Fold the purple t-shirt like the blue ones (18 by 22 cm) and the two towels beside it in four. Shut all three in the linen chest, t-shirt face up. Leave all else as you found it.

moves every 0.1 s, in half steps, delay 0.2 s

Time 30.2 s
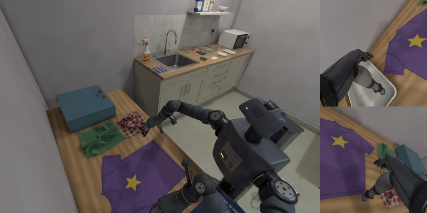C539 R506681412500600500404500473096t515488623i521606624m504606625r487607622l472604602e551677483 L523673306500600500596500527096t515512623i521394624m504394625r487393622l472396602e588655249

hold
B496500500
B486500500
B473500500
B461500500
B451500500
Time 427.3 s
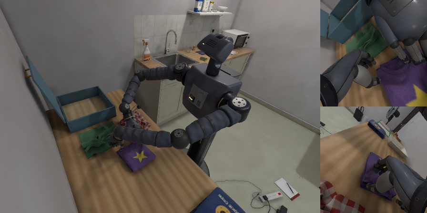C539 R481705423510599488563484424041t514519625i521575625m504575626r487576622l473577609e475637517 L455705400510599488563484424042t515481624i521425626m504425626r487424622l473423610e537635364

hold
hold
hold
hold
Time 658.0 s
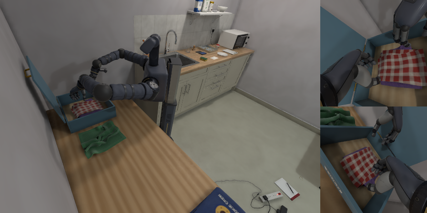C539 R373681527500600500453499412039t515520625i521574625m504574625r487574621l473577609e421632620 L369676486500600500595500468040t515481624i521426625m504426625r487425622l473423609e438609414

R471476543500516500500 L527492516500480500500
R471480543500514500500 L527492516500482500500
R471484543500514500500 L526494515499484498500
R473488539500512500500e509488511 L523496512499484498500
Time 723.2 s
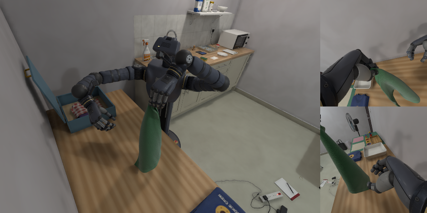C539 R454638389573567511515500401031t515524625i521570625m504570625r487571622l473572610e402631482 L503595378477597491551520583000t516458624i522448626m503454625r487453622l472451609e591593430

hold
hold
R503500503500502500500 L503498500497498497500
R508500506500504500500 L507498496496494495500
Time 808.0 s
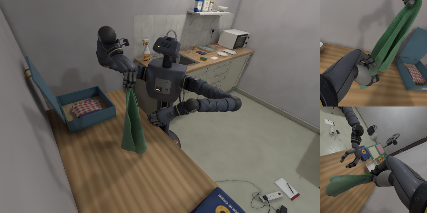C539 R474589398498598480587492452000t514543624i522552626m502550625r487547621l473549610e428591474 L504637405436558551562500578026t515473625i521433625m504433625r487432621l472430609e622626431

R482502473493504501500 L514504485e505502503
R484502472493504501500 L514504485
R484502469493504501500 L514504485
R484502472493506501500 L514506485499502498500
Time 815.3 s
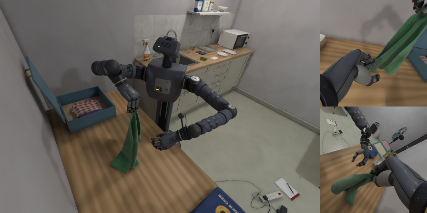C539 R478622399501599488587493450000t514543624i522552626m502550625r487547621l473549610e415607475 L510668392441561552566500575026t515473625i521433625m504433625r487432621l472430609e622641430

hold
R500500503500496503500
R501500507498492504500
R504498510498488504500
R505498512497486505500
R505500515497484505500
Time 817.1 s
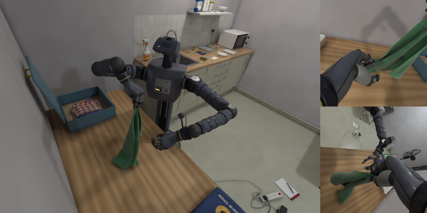C539 R481623408493597478599504487000t514544624i522552626m502550625r487547621l473549610e415608474 L510668392441561552566500575026t515473625i521433625m504433625r487432621l472430609e622641430

R501500502
hold
hold
hold
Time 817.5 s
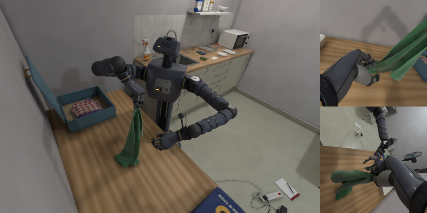C539 R481622409492597477599506489000t514544624i522552626m502550625r487547621l473549610e416608474 L510668392441561552566500575026t515473625i521433625m504433625r487432621l472430609e622641430

hold
hold
hold
hold
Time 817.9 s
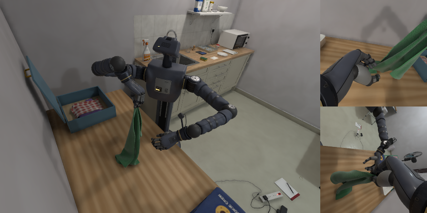C539 R481622409492597477599506488000t514544624i522552626m502550625r487547621l473549610e416608474 L510668392441561552566500575026t515473625i521433625m504433625r487432621l472430609e622641430

hold
hold
hold
hold
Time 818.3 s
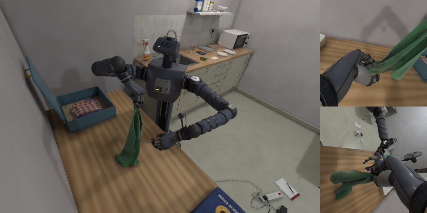C539 R481622409492597477599506488000t514544624i522552626m502550625r487547621l473549610e416608474 L510668392441561552566500575026t515473625i521433625m504433625r487432621l472430609e622641430

hold
hold
hold
hold
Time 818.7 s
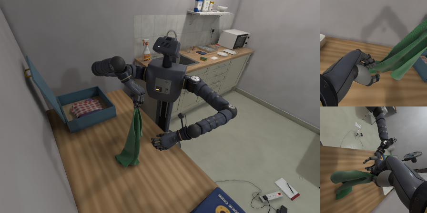C539 R481622409492597477599506488000t514544624i522552626m502550625r487547621l473549610e416608474 L510668392441561552566500575026t515473625i521433625m504433625r487432621l472430609e622641430

hold
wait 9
L494504505500502500500t500501500i500498500m500499500r500499500l500499500
L488508508500504500500
L481510511501508502500i500499500
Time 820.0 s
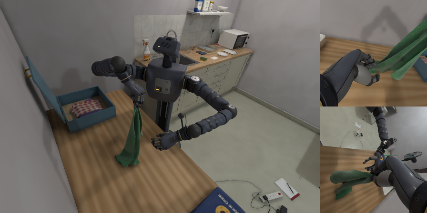C539 R481622409492597477599506488000t514544624i522552626m502550625r487547621l473549610e416608474 L510668392441561552566500575026t515474625i521433625m504433625r487432621l472430609e621641430

L478514514501510502500t500501500
L475516517501510502500
L475514517501510502500
L476516518503510500500
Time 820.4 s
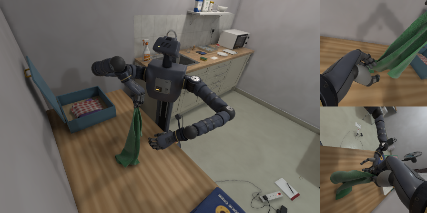C539 R481622409492597477599506488000t514544624i522552626m502550625r487547621l473549610e416608474 L506671395444561556571500571028t515474625i521432625m504432625r487431621l472429609e619643428

L476516518504510502500e478510490
Re498494504 L475516517503510503500e478508490
L476516515501510502500
L479514516501510502500
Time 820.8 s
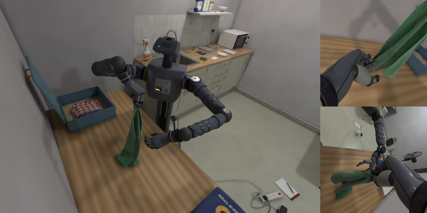C539 R481623409492597477599506488000t514544624i522552626m502550625r487547621l473549610e415607474 L500674399448558562577500564028t515475625i521432625m504432625r487431621l472429609e612646425

L482512513501508502500
L485508510
L490506506500504500500
hold
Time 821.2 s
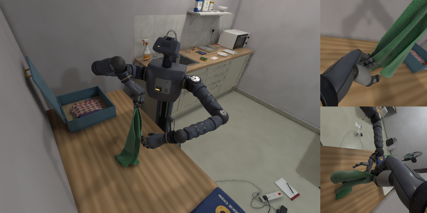C539 R481622409492597477599506488000t514544624i522552626m502550625r487547621l473549610e415607474 L496677402451557566580500560028t515475625i521432625m504432625r487431621l472429609e608649424

hold
hold
L497502503
L492504507
L489506512
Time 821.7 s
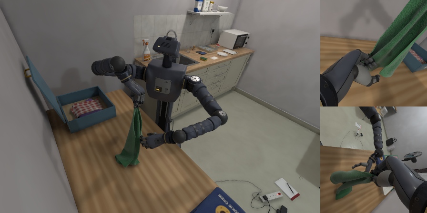C539 R481622409492597477599506488000t514544624i522552626m502550625r487547621l473549610e415607474 L495677403452557567581500558028t515475625i521432625m504432625r487431621l472429609e607649424

L486508515
L485508516
L485508516
L488510516
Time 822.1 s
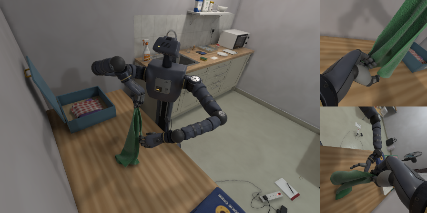C539 R481622409492597477599506488000t514544624i522552626m502550625r487547621l473549610e415607474 L493679405452557567581500558028t515475625i521432625m504432625r487431621l472429609e606650423

L488510516
L489510518
L489512518
L490512516
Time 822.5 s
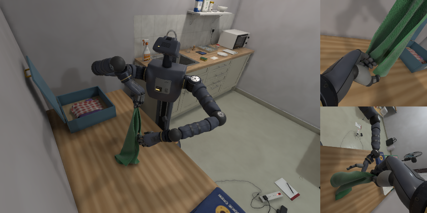C539 R481622409492597477599506488000t514544624i522552626m502550625r487547621l473549610e415607474 L490681409452557567581500558028t515475625i521432625m504432625r487431621l472429609e605651423

L492510518
L493510517
L496510514
L496508511
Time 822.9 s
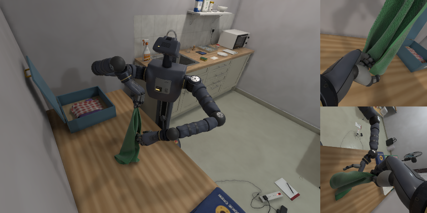C539 R481622409492597477599506488000t514544624i522552626m502550625r487547621l473549610e415607474 L487684413452557566581500558028t515475625i521432625m504432625r487431621l472429609e605652423

L498504507
L500502503
hold
L500500500
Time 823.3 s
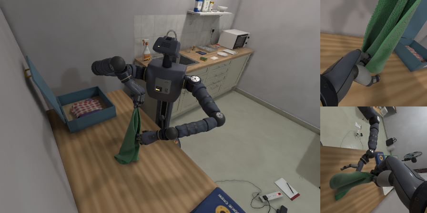C539 R481622409492597477599506488000t514544624i522552626m502550625r487547621l473549610e415607474 L487685415452557567581500558028t515475625i521432625m504432625r487431621l472429609e605652423

hold
hold
hold
hold
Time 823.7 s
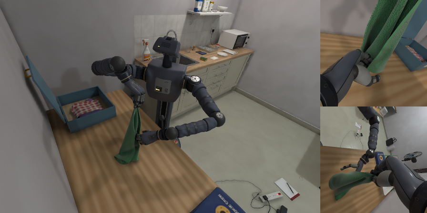C539 R481622409492597477599506488000t514544624i522552626m502550625r487547621l473549610e415607474 L487685415452557567581500558028t515475625i521432625m504432625r487431621l472429609e605652423

hold
hold
hold
hold
hold
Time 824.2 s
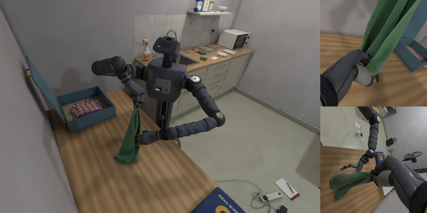C539 R481622409492597477599506488000t514544624i522552626m502550625r487547621l473549610e415607474 L487685415452557567581500558028t515475625i521432625m504432625r487431621l472429609e605652423

hold
Lt500495500i500504500m500504500r500504500l500504500
Lt500494500m500505500l500505500
Lt500494500i500504500m500505500r500505500l500505500
Lt500495500i500505500m500505500r500505500l500506500
Lt500495500m500505500r500505500l500506500
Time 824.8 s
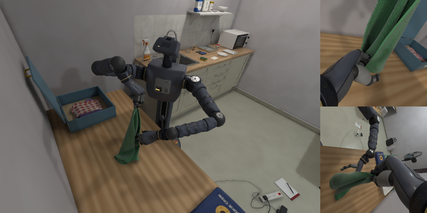C539 R481622409492597477599506488000t514544624i522552626m502550625r487547621l473549610e415607474 L487685415452557567581500558022t515471625i521435625m504435625r487434621l472432609e605652423

Lt500495500i500505500m500505500r500505500l500506500
Lt500495500i500505500m500505500r500505500l500506500
Lt500495500i500505500m500505500r500505500l501506500
Lt500495500i500505500m500505500r500505500l501506500
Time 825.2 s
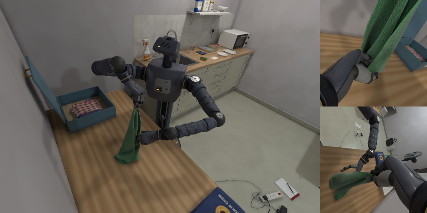C539 R481622409492597477599506488000t514544624i522552626m502550625r487547621l473549610e415607474 L487685415452557567581500558010t515465625i521440625m504441625r487440621l472439609e605652423

Lt500495500i500505500m500505500r500505500l500506500
Lt500493500i500506500m500505500r500505500l500506500
Lt500492499i500507499m500506499r500505500l500505500
Lt500493499i500508498m500506499r500505500
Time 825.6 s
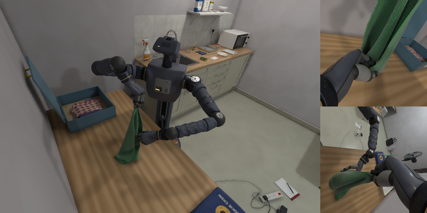C539 R481622409492597477599506488000t514544624i522552626m502550625r487547621l473549610e415607474 L487685415452557567581500558002t515462625i521444626m504446626r487446622l472446610e605652423

Lt500486495i499509497m500504498r500504500
Lt503468486i497518492m501508495
Lt506452475i496527487m501514492
Lt507449471i498530485m501515492
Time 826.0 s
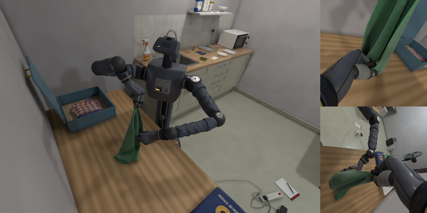C539 R481622409492597477599506488000t514544624i522552626m502550625r487547621l473549610e415607474 L487685415452557567581500558000t515462626i522446627m504449627r487452622l472451610e605652423

hold
hold
hold
R498498501500504497500 L506496498499498498500e508490501
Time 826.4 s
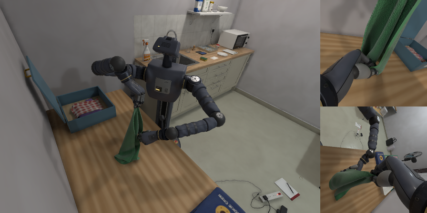C539 R481622409492597477599506488000t514544624i522552626m502550625r487547621l473549610e415607474 L487685415452557567581500558000t515459626i521445627m504450626r487453622l472451610e605652423

R496498501502510496500 L515492495e514482501
R494496502502514496500 L523488490496498498500
R491494502502518493500 L528486489493496495500
R490494501502520493500 L531484487493496495500
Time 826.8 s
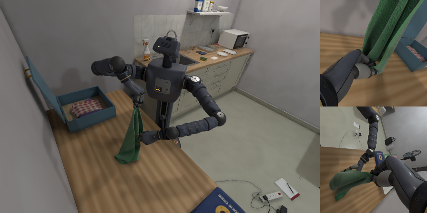C539 R480622409493597478599504485000t514544624i522552626m502550625r487547621l473549610e415607475 L488685414452558566581499559000t515459626i522445627m504451626r487453622l472451610e606650423

R490494501502520493500 L528480486493496495500
R492494499502520493500 L528480486493496495500
R492494497502520493500 L527478485495496497500
R492492497502522493500 L525478486493496495500
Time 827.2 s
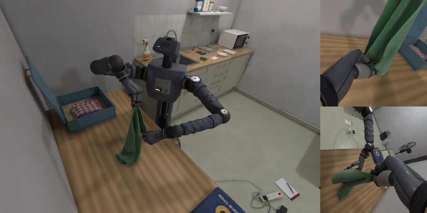C539 R478621409495598480595499469000t514544624i522552626m502550625r487547621l473549610e412607478 L495681410452564560578500562000t515459626i522445627m504451626r487453622l472451610e613644425

R492492497502522493500e492490515 L524476485492496494500
R490492498502520493500 L524472485492496494500
R489490496502520493500 L524470485489496494500
R489490494502520493500 L524468485489496494500
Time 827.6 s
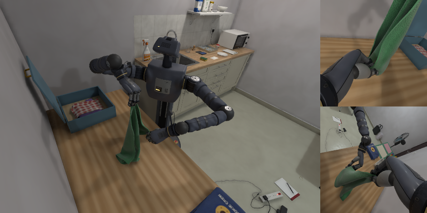C539 R476620408497598483588495454000t514544624i522552626m502550625r487547621l473549610e410606481 L501676407453569555576500565000t515459626i522445627m504451626r487453622l472451610e617639427

R489490494502520493500 L524466485489496494500
R489490494502520493500 L524466485489496494500e512470508
R489488494503520495500 L519464486491496492500e508468506
R489488494503518495500 L518464487491496492500e508474506
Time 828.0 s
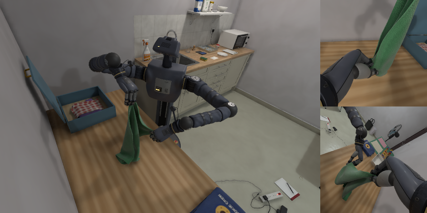C539 R474618407500599485580491440000t514544624i522552626m502550625r487547621l473549610e409605483 L507669403454575548574502567000t515459626i522445627m504451626r487453622l472451610e620633429

R488490492500518494500 L519464486490496495500e509478508
R488490492500520494500 L519462486490496495500e511476509
R488488492503520495500 L517462486489496494500e507474508
R488488492502518493500 L515462487489496494500
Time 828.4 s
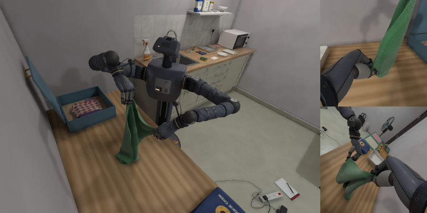C539 R471615405502599486570488429000t514544624i522552626m502550625r487547621l473549610e408603485 L511661399457581540572504569000t515459626i522445627m504451626r487453622l472451610e622628431

R488488492500518494500 L514462485489496494500
R488488492502518496500 L514460485489496494500
R488488492502518496500 L511460485491496492500
R489488491499516496500 L510460484492496494500
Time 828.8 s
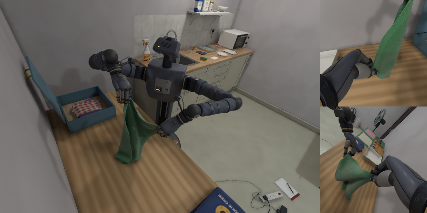C539 R469613403505599487558487420000t514544624i522552626m502550625r487547621l473549610e408601486 L514653396460586532570506571000t515459626i522445627m504451626r487453622l472451610e623623432

R488486489497514497500 L507460483492496494500
R488488489499514498500 L504462483492496494500
R489488491500514497500e504486505 L503462485492496494500
R489488491500514497500e504486505 L503460482492496494500
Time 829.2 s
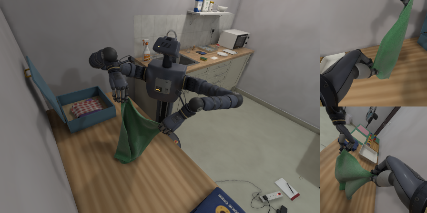C539 R467610401506599486549485414000t514544624i522552626m502550625r487547621l473549610e409600486 L517645392463589526568507573000t515458626i522445627m504451626r487453622l472451610e622619432

R489486491497514497500e504490505 L500460482490496495500
R488488489497514497500 L498462483490496495500e486470502
R490488488500512497500 L498460483492496494500e484470500
R490488488500512497500 L497460481492494494500
